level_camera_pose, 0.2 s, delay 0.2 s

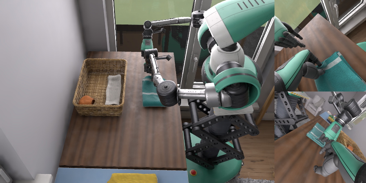R 82 1079 1320, 1 99 -14, -2 -14 -99, 29, tips 15 17 124, 15 77 126, 6 44 74, -10 40 66, -21 39 60. L 94 1102 1171, -2 94 -33, -6 -33 -94, 0, tips 16 -35 125, 17 -51 126, 7 -45 62, -10 -43 56, -22 -42 51. Base. Camera 1141, 0 72 69, 100 0 0
R520770580501599486498486401029t500500500i500500500m500500500r500500500l500500500 L524775543498594467494467406000t500500500i500500500m500500500r500500500l500500500 B500500500

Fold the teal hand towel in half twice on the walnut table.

Rm500499500 L524776543498594467494467406000t500479492i503520491m500501501r500499500
